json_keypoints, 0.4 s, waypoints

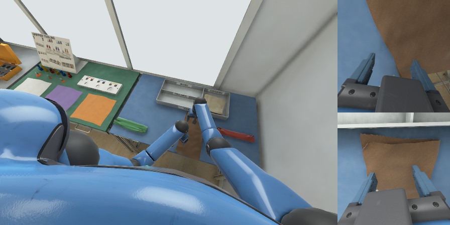R 575 -31 42, 0 0 -100, 17 -99 0, 80. L 401 33 53, 8 -1 -100, -53 -85 -3, 80. Base. Camera 95 20 897, 49 15 -86, 29 -96 0
{"right": {"points": [575.0, -31.0, 161.6, 566.2, 17.9, 41.5, 583.0, -80.5, 41.6]}, "left": {"points": [391.3, 34.1, 172.6, 374.5, -9.9, 51.4, 428.0, 75.0, 54.8]}, "base": [0.0, 0.0, 0.000]}

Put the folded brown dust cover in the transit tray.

{"right": {"points": [550.3, -76.5, 171.5, 519.5, -35.1, 51.2, 581.8, -119.5, 51.9]}, "left": {"points": [425.9, 42.0, 175.5, 387.4, 9.2, 54.7, 470.9, 72.3, 56.3]}}
